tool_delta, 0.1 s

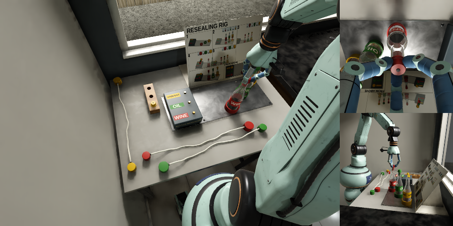R 314 477 450, 0 100 0, -97 0 23, 17, tips 0 -14 146, 16 10 146, -14 9 145. Base. Head -17 59. Camera 698, 0 86 52, 100 0 0

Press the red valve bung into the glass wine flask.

R500500495501500500485t500512495i484489492m515491492 B500500500
